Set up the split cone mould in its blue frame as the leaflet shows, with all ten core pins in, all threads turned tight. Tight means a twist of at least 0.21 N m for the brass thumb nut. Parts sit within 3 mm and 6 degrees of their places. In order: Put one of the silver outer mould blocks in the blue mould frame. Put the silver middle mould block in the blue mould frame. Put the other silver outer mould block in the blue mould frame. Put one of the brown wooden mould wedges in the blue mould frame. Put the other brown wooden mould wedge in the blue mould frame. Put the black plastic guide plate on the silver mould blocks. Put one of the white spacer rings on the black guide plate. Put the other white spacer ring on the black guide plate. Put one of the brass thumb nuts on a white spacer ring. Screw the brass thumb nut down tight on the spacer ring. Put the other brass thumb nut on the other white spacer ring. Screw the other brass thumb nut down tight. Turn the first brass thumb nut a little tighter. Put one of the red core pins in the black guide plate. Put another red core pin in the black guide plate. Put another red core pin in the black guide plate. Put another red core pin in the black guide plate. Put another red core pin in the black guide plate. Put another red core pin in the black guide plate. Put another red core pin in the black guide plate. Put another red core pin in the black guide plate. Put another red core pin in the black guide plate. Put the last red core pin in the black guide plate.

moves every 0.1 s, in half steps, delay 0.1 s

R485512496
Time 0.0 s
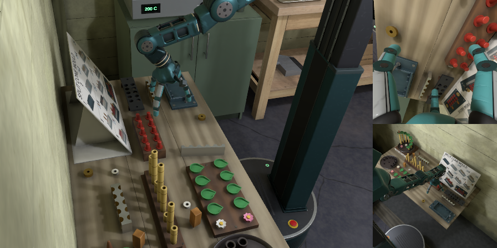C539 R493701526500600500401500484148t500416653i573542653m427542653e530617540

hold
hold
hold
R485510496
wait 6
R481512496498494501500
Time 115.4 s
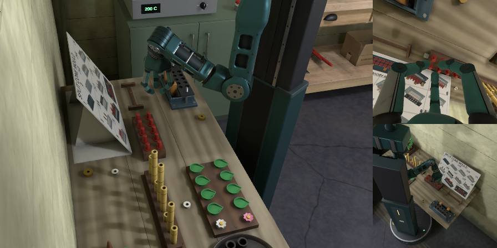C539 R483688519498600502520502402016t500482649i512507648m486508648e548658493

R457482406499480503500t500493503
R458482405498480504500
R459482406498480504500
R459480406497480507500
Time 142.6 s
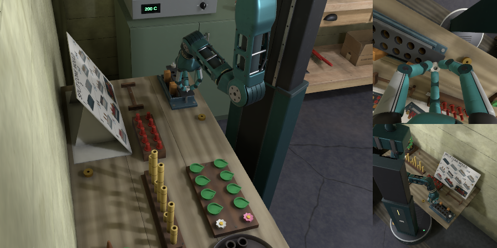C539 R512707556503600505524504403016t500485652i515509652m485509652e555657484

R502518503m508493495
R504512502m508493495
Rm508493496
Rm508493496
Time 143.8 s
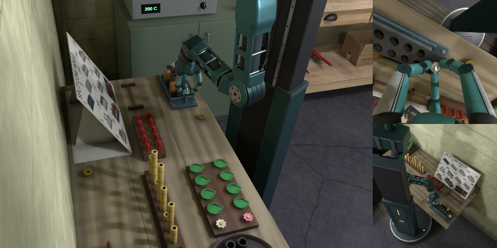C539 R512709556503600505524504403019t500483652i516509652m484509651e555657484

Rt500493500i505503500m494504501
Rt500493500i507504500m492505501
Rm490506501
Ri503501501m491505502
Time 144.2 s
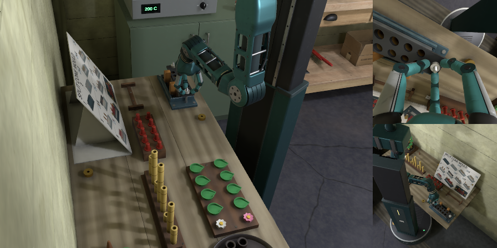C539 R512709556503600505524504403031t500476652i521512652m480511651e555657484

Rt500499500i500500501m492505502
Ri499499500
Rm495503502
hold
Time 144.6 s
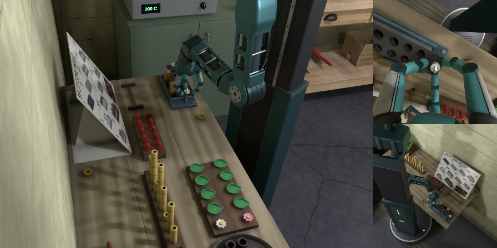C539 R512709556503600505524504403037t500475652i522513652m475515652e555657484

hold
Rm497502502
R503494501t500495500i504502500m492504502
R503476501m492505502
R504456499m496502500
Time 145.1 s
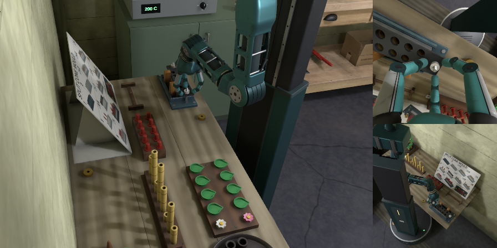C539 R512707555503600505524504403045t500471652i524514652m469518654e556657484

R510440493m503498499
R523458474498500501500m505497499
R538502449497500502500m505497499
R548536435495500503500
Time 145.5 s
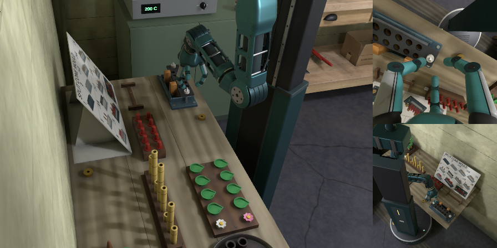C539 R517699549502600504524503403045t500470652i526515652m472516653e559656479

R549548434495500503500
R545548442496500501500
R539542454496500501500
R527536469
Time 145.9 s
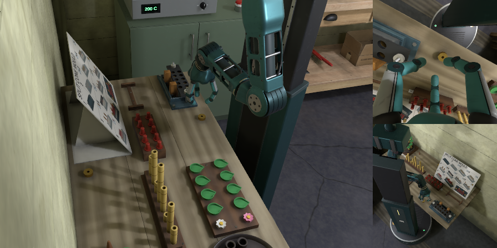C539 R526709535501600501524501403044t500470652i526515652m474515652e568651465

R517532486498500501500
R510524498
hold
hold
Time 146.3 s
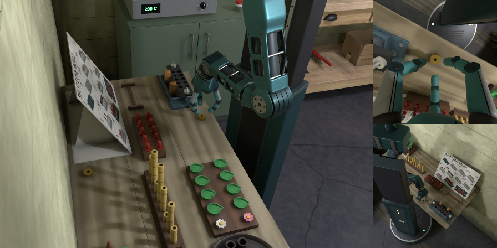C539 R527714533500600500524500403044t500470652i526515652m474515652e569649462

R505502504
hold
R505510504
R505524504
R506536505
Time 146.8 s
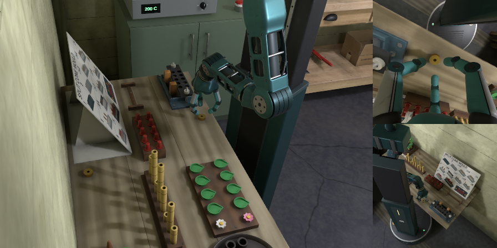C539 R527716533500600500524500403044t500470652i526515652m474515652e569650463

R506540505
R506536505
R505528504
R505518504
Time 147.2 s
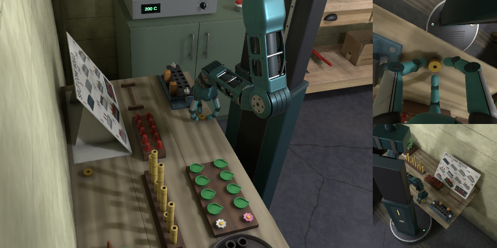C539 R528723533500600500524500403044t500470652i526515652m474515652e568650464

hold
hold
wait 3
R508502504
hold
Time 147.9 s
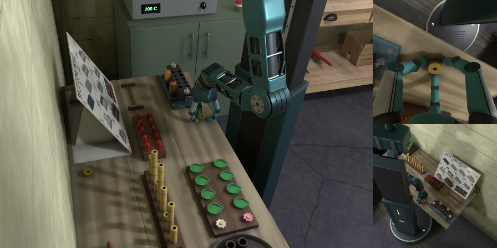C539 R528724533500600500524500403044t500470652i526515652m474515652e568650464

hold
hold
Rt500505500i496498500m504498500
hold
Rt500505500i496498500m504498500
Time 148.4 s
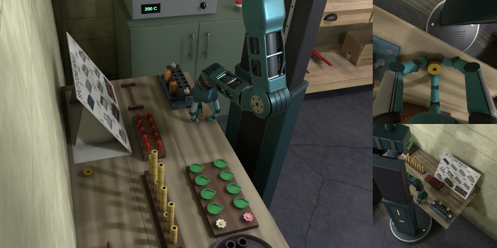C539 R528724533500600500524500403037t500474652i523514652m476514652e568650464

Rt500505500i496498500m504498500
Rt500505500i496498500m504498500
Rt500505500i496498500m504498500
Rt500505500i496498500m504498500
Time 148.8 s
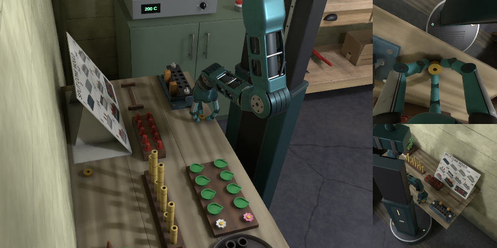C539 R528724533500600500524500403027t500479653i519511653m480511653e568650464

Rt500501499i499499499m501499499
Rt500506497i492495496m508495496
R505504504t500512494i485491492m515491492
Rt500515493i481489490m519489490
hold
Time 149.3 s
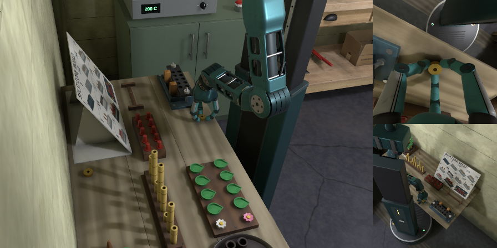C539 R528724533500600500524500403024t500481652i518510652m482511652e568650464

hold
hold
R506482505
R501462509
